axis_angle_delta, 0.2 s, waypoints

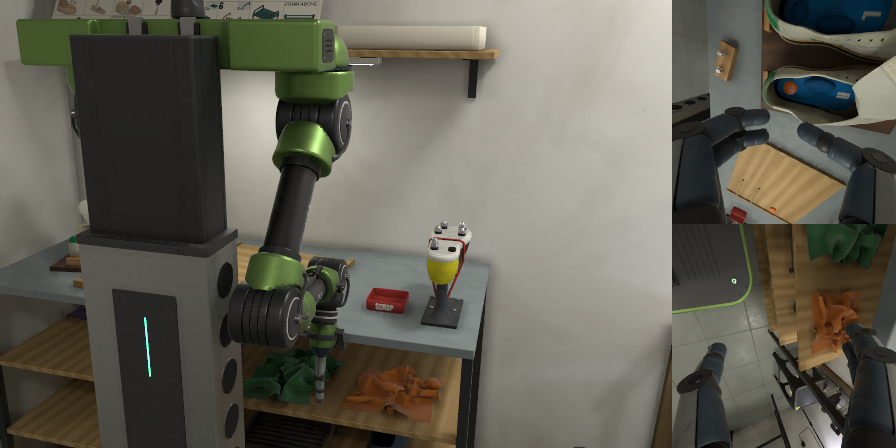R 181 -220 769, 37 0 -93, 93 0 37, 126, tips 0 -75 146, 12 74 147, -12 74 147. L 582 542 989, -24 -5 -97, 95 18 -24, 27, tips 0 22 130, 12 -22 131, -12 -22 131. Base. Camera -1051 -589 1498, 92 27 -29, 28 -96 1

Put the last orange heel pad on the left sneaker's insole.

right position: 0.0 -0.1 0.0; rotation: 1.00 -0.09 0.04 0.1; thumb: 0.0 0.0 0.0; index: 0.0 0.0 0.0; middle: 0.0 0.0 0.0
left position: 0.0 0.0 0.2; rotation: -0.28 0.96 0.03 0.2; gripper: 4.2; thumb: 0.0 0.8 0.0; index: 0.0 -0.7 0.0; middle: 0.0 -0.7 0.0
base: 0.0 0.0 0.0
